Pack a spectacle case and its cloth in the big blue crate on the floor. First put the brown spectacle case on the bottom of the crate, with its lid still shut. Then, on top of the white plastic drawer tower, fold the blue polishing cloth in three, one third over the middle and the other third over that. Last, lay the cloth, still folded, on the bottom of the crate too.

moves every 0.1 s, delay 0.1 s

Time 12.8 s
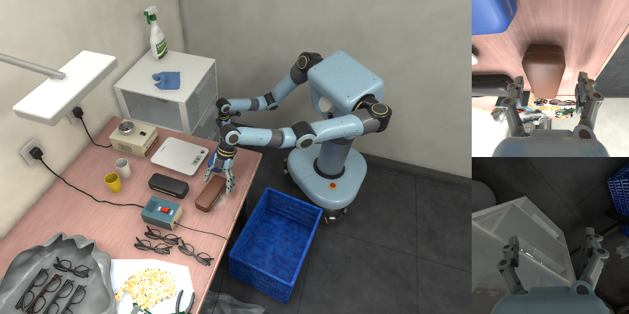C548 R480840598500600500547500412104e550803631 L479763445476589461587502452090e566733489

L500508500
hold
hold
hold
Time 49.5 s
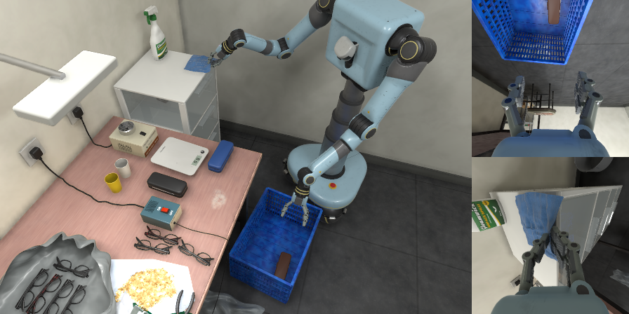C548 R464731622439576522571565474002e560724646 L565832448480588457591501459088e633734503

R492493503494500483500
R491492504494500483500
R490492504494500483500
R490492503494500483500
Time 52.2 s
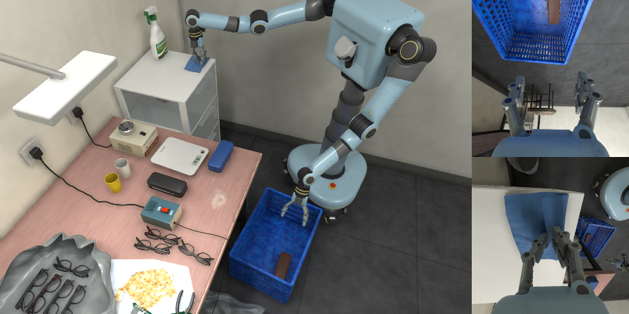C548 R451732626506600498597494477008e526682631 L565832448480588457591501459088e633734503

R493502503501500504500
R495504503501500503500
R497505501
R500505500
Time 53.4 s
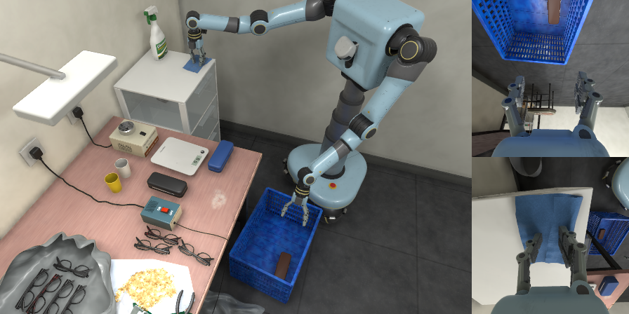C548 R447734628500600500590500456032e527682631 L566832448480588457591501459088e633734503

R500503500501542501500
R500503499500543500500
R500504500500543500500
R500503500500543500500
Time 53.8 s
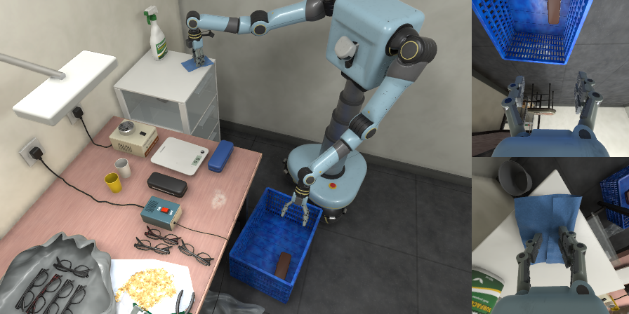C548 R447734628500600500550500413032e527682631 L566832448480588457591501459088e633734503

R501503500501543500500
R500503500501543500500
R500503500500543500500
R500504501500543500500
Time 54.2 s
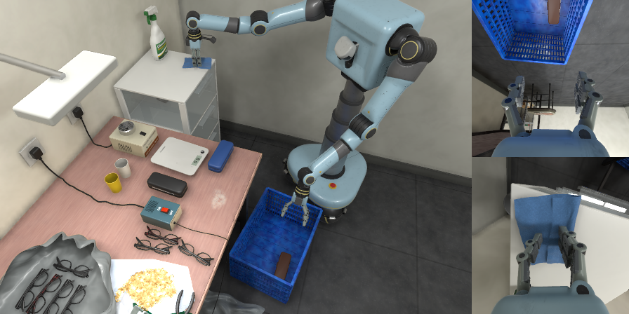C548 R447734627500600500489500401032e527683631 L566832448480588457591501459088e633734503

R501503501501543500500
R501503501501543500500
R500503500501543500500
R500503501500542500500
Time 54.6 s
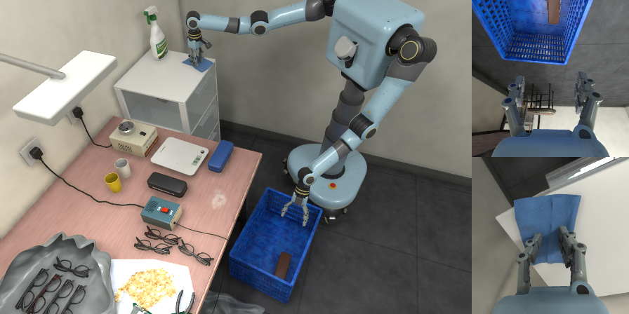C548 R447734627499600500432500426031e527683631 L566832448480588457591501459088e633734503

R501503500500539499500
R501503501500535499500
R501503500501532500500
R503503500501527500500
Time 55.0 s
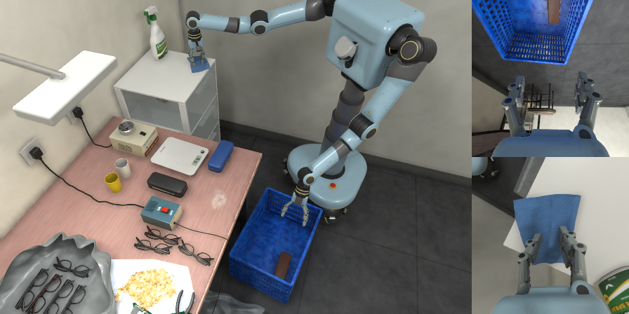C548 R447734627500600500403500475032e527682631 L566832448480588457591501459088e633734503

R506503499500522499500
R510503498500520499500
R513503496500519499500
R514503495500517499500
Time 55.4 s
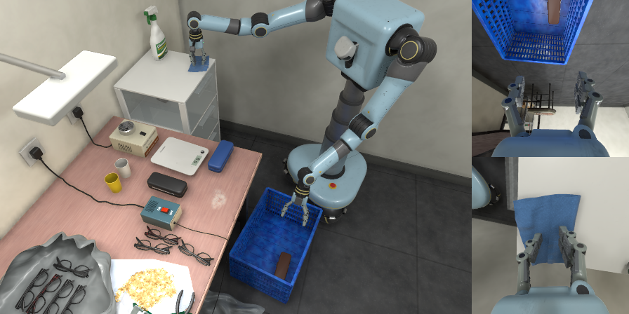C548 R449734627499600500401499510032e528687632 L565832448480588457591501459088e633734503

R513503496500514499500
R511503497500509499500
R508503498
R505503499
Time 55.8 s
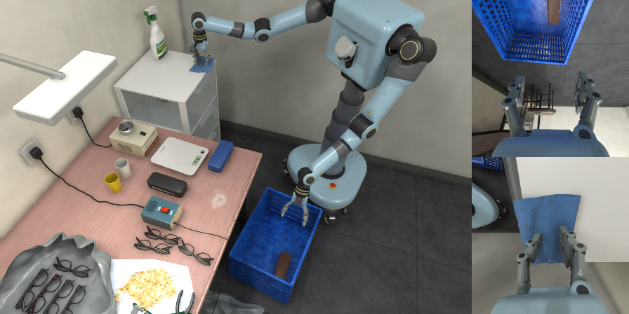C548 R454734625499600500405499530032e532694634 L566832448480588457591501459088e633734503

hold
hold
hold
R502503499500501499500
R503503499
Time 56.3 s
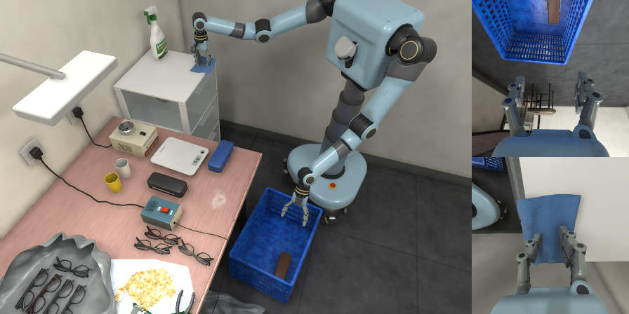C548 R455734624499600500405499530032e532695635 L566832448480588457591501459088e633734503

R504503499500501499500
R504502499500502499500
R503499499
R501495500
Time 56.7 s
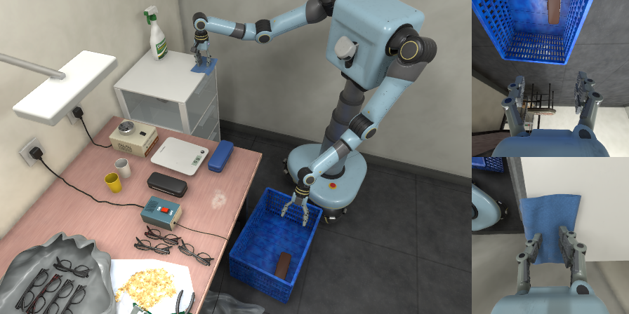C548 R456734624499600500405499532032e533696635 L566832448480588457591501459088e633734503

R501491500500500499500
R501489500500499499500
R500492500500492499500
R500495500500483499500
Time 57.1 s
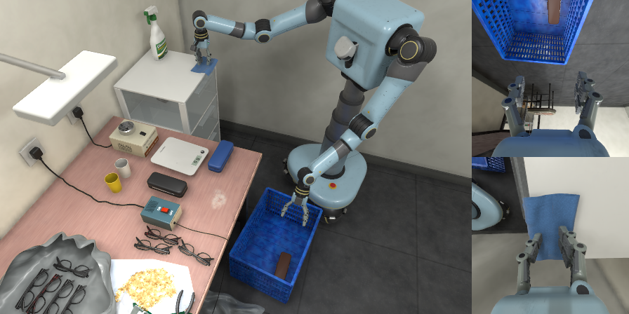C548 R456731624500600500405500532032e532695635 L565832448480588457591501459088e633734503

R501498500500470500500
R501499500499459500500
R500499500500454500500
R500499500500452500500
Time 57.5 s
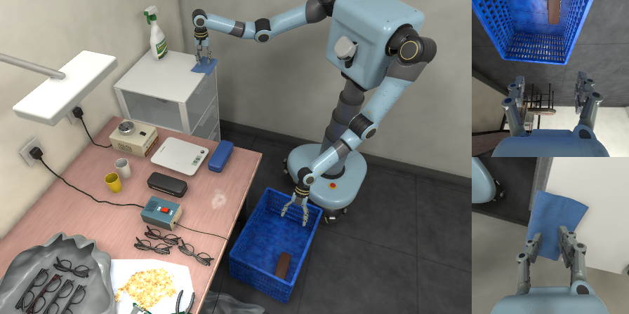C548 R456730624501600500400501490032e532694634 L565832448480588457591501459088e633734503

R500500500500452499500
R501500501500453499500
R500499500500453500500
R500499500500452500500
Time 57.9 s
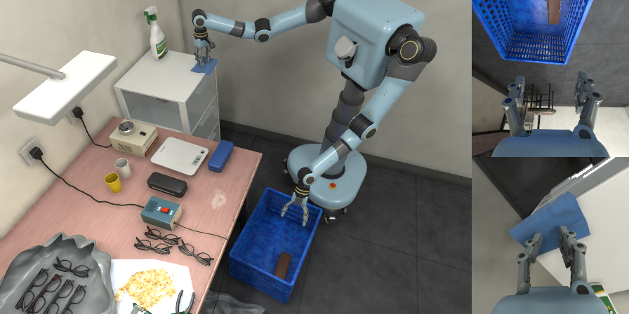C548 R456730624501600501431501428032e532694634 L565832448480588457591501459088e633734503

R501500500500452500500
R501500500500453500500
R500500501500453500500
R500500500500452500500
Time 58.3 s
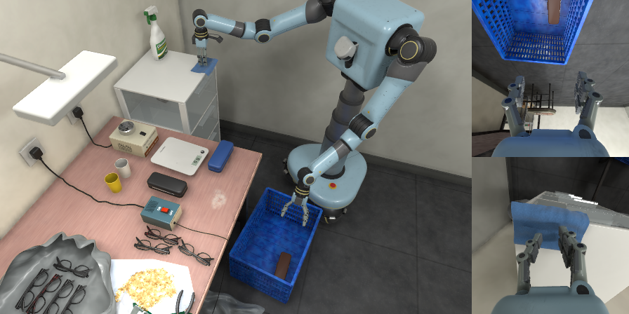C548 R456730624500600501495501400032e532695635 L565832448480588457591501459088e633734503

R500500500500452499500
R500499500500454499500
R500499500500465500500
R501499500500477501503
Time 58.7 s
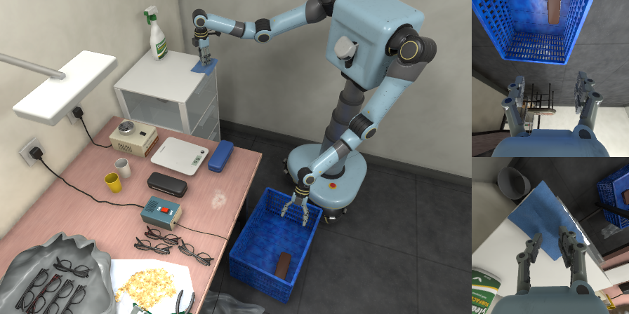C548 R456730624500600501562501421032e532695635 L565832448480588457591501459088e633734503

R503498500502486504500
R505496499505491507507
R508494498506492511500
R509493497507491513504
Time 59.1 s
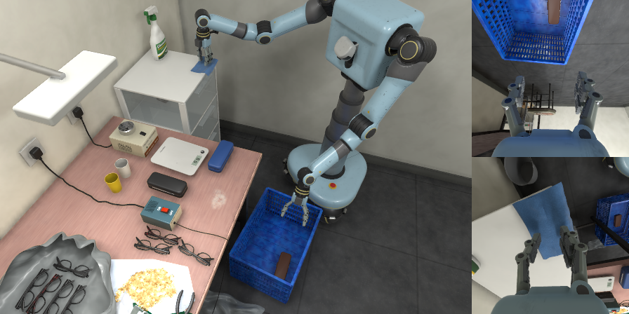C548 R457729624493600504579508440039e534699636 L565832448480588457591500459088e633734503

R509493498508490514500
R509493497508490514504
R509494497508491513500
R509495498508491513505
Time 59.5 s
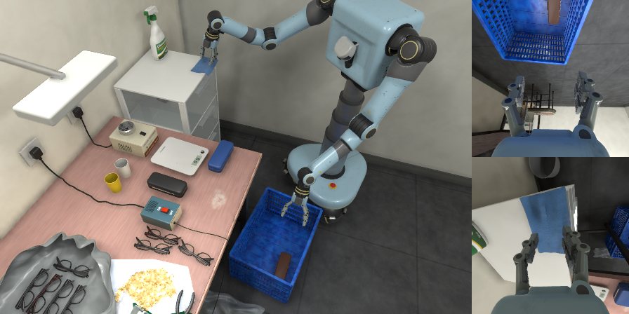C548 R461726622471595513583531454047e543709641 L565832448480588457591501459088e633734503

R508496498508490514500
R508497497507491514500
R510498497507495515500
R511500497507498517500
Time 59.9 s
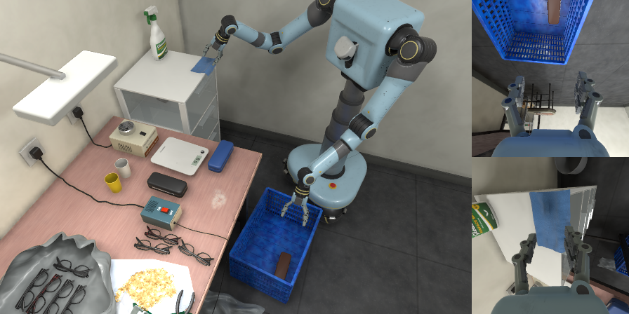C548 R464724621450585518580553470052e552718645 L565832448480588457591501459088e633734503

R510503497506500518500
R510504497506500518503
R509505497506500518500
R509507498506500518500
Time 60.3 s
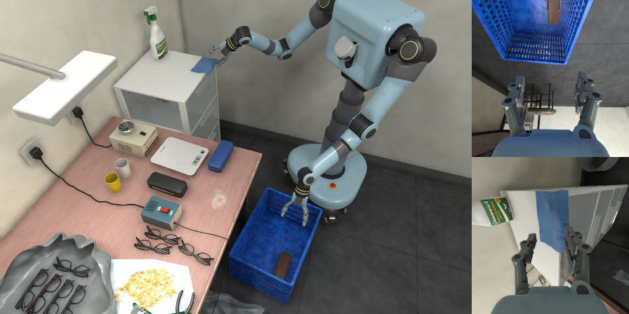C548 R469725620430567524563574478055e565727646 L565832448480588457591501459088e633734503

R506513499506501517500
R502519500506500515500
R495522502505500512500
R489520504503500509500
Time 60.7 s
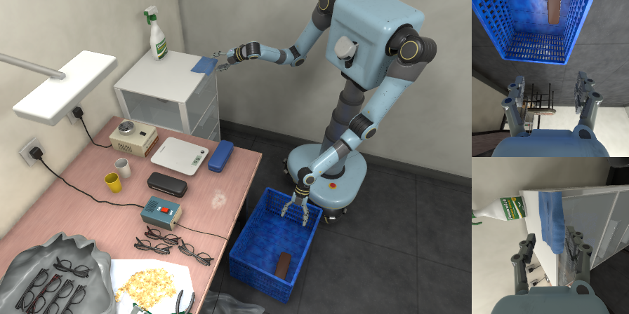C548 R471730619416545530542589485055e581735643 L565832448480588457591501459088e633734503

R485512505502500505500
R485504505
R491499503
hold
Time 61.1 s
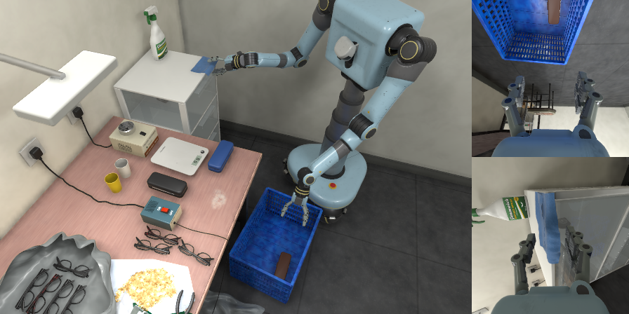C548 R465736621412536531534593488055e582736643 L565832448480588457591501459088e633734503

hold
R499500501500500500495
R498500501500500500477
R499499501
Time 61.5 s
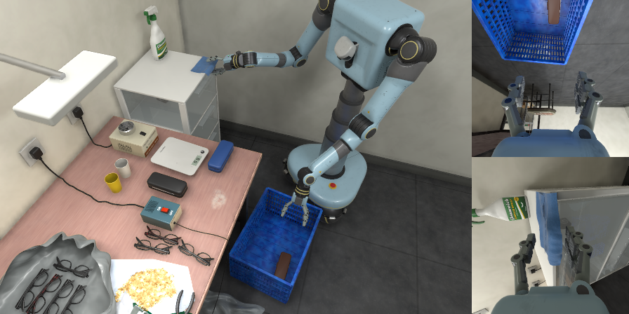C548 R465736622412537531535593488055e581736643 L566832448480588457591501459088e633734503

R502497500500500500467
R505496499
R506496498
hold
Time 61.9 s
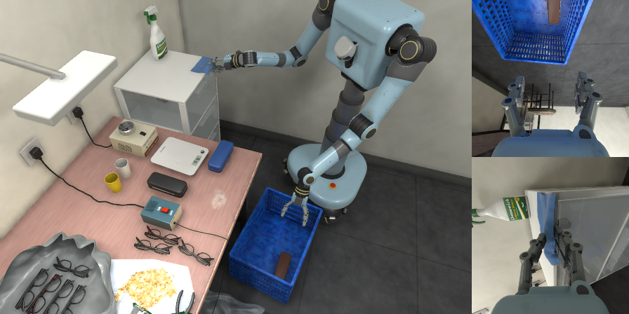C548 R465735622412537531535593488014e581736643 L565832448480588457591501459088e633734503

hold
R500500500499500500486
hold
hold
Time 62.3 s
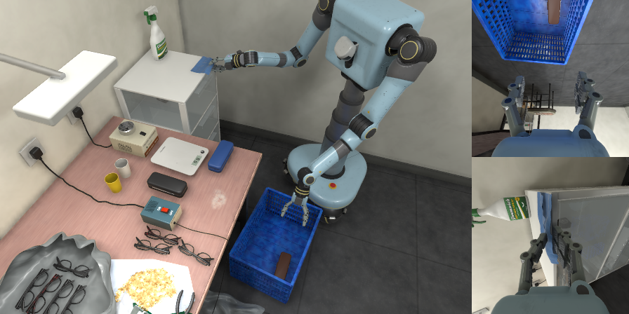C548 R466735621412537531535593488008e582736643 L565832448480588457591501459088e633734503

hold
hold
hold
R500498500499500496500
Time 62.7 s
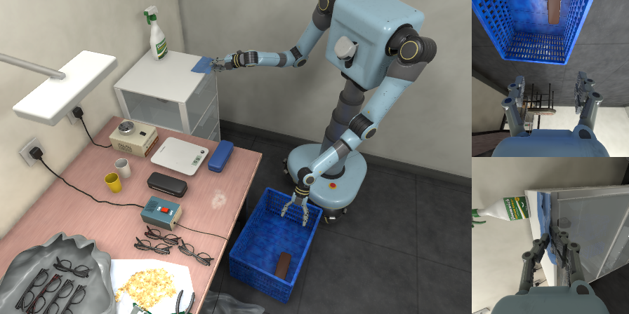C548 R466735621412537531535593487002e582736643 L565832448480588457591501459088e633734503

R499497500497500490500
R498495501495500486500
R497495501494500484500
R498494501494500482500
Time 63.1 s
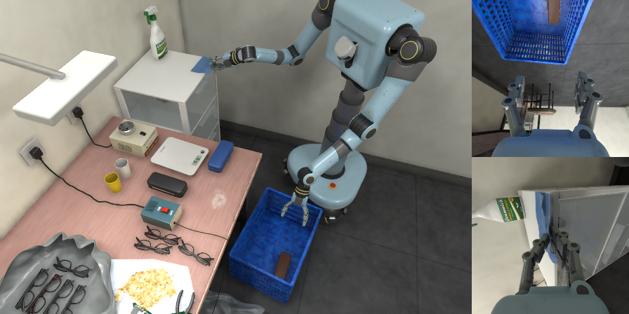C548 R466734621418548529546587484002e576733645 L565832448480588457591501459088e633734503

R498494501494500482500
R498494501494500482500
R498494501494500482500
R496494502493500482500
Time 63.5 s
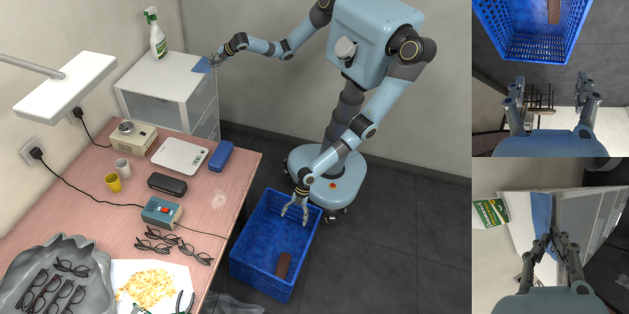C548 R465731622433571524567571477002e563726646 L565832448480588457591501459088e633734503

R494493502493500483500
R493492503494500483500
R491492504494500482500
R490492504494500482500
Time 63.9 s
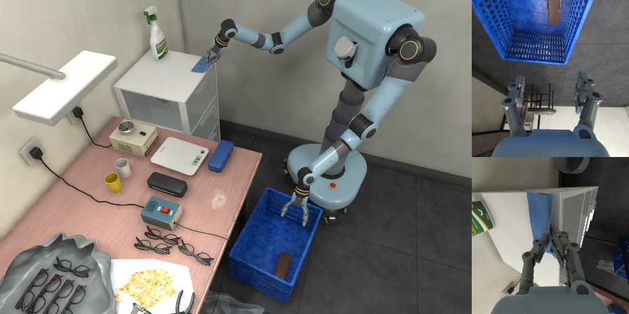C548 R462729623454588516583548471002e551717646 L565832448480588457591500459088e633734503

R489493504494501483500
R489495504494501483500
R490498504494500483500
R489502504494500484500
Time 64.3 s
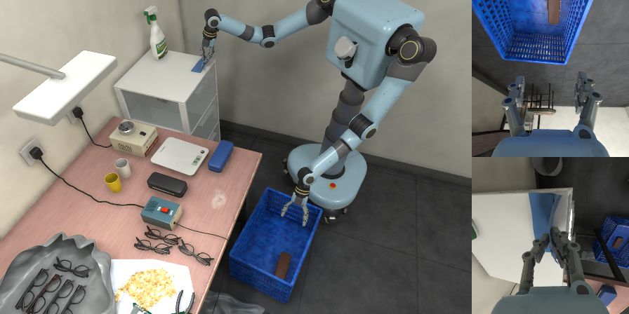C548 R458726624480598507592521467002e538704640 L565832448480588457591500459088e633734503

R489504504494500484500
R491504503495500486500
R494503502497500489500
R497502502499500494500
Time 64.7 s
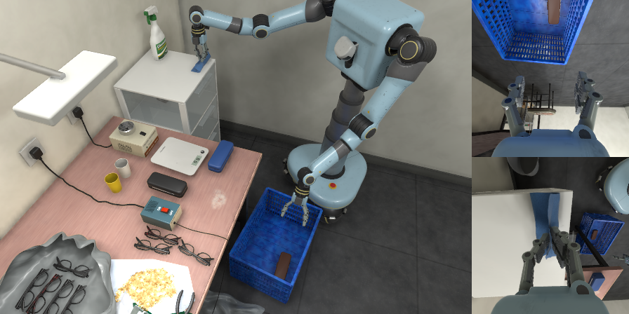C548 R453727626505600498594495467002e528686633 L565832448480588457591500459088e633734503

R499500501500500499500
hold
hold
hold
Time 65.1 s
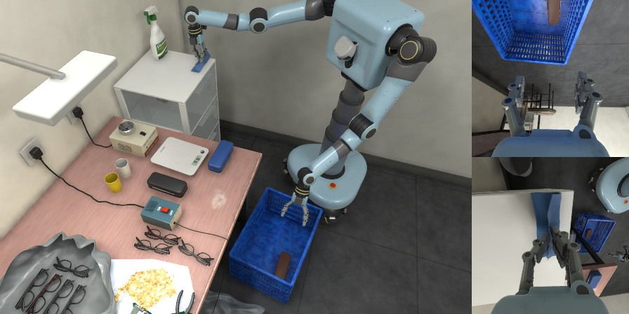C548 R452728626510599497594490467002e526680631 L565832448480588457591501459088e633734503

R500502501500495500500
R499504501500490500500
R498505500500490500500
R498506500500494500513
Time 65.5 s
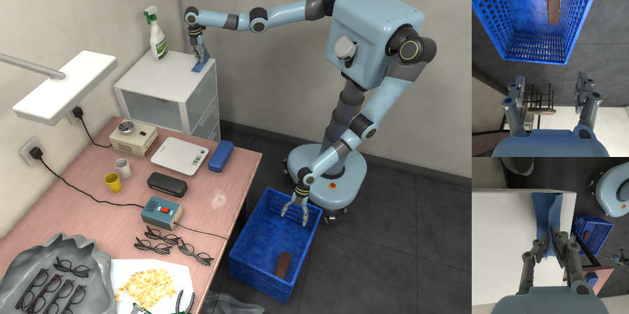C548 R452729626510599497596490474002e526679630 L565832448480588457591500459088e633734503

R496507501501501503500
R494506503502506506525
R493506504502507507500
R493505503501505506500
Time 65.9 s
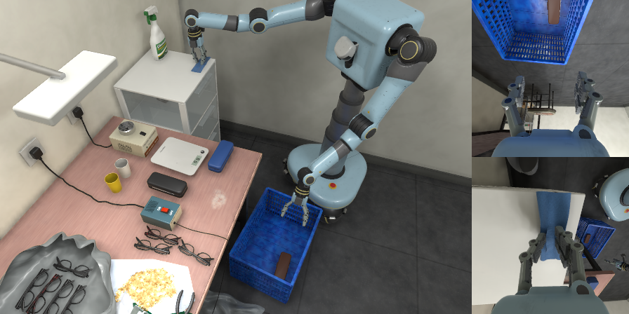C548 R450732627506600499596494474024e526680630 L565832448480588457591500459088e633734503

R495506501501503504500
R498506501
R500504500
hold
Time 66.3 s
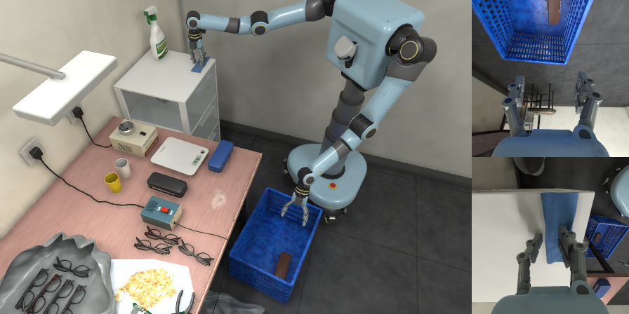C548 R448734628500600500595500469030e527684631 L566832448480588457591501459088e633734503

hold
R501497500
R501489500
R506484501
